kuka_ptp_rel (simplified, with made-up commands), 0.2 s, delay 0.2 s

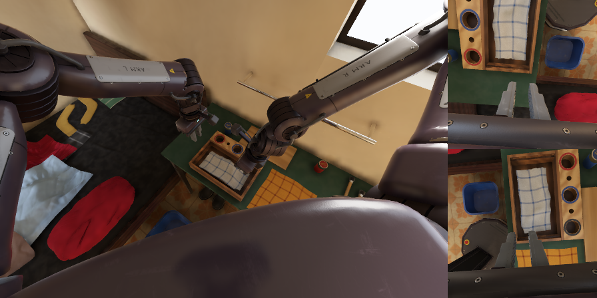R joints -59 137 30 136 -32 -19 125, 365 -151 297, 25 20 -95, 63 -78 0, 18. L joints 104 -5 -129 73 -55 25 29, 524 -24 297, 0 1 -100, -63 78 0, 18. Torso joints 936. Base. Camera 122 -21 851, 49 -14 -86, -27 -96 0

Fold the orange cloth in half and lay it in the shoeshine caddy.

R: PTP_REL {A1 -0.37, A2 -3.92, A3 -4.65, A4 0.43, A5 1.99, A6 -1.24, A7 -5.70}
R: GRIP(41.1)
L: PTP_REL {A1 -2.00, A2 0.01, A3 0.29, A4 0.36, A5 -0.06, A6 -2.28, A7 2.95}
L: GRIP(41.0)
